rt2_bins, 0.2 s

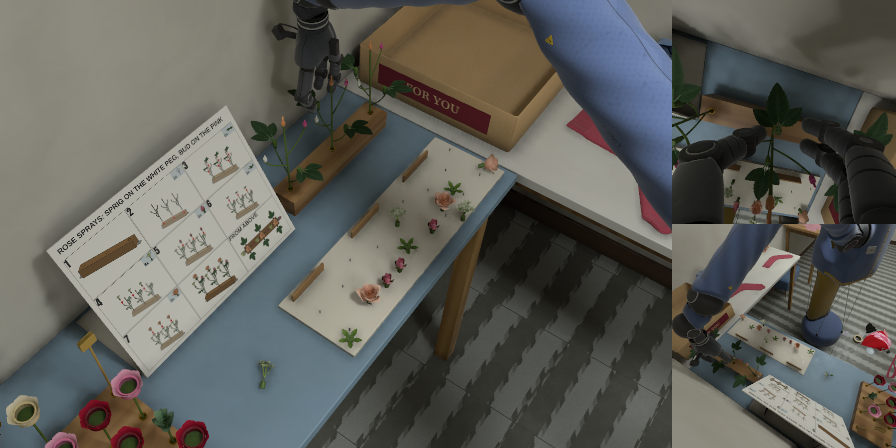R 368 -1142 177, -4 -4 -100, -70 -71 6, 44, tips 0 -34 176, 15 32 178, -15 32 178. Base. Camera 730 -60 1183, -22 -58 -78, -94 35 0

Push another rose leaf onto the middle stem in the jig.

0 128 125 128 128 128 128 182 128 128 128 128 128 128 128 128 128 128 128 128
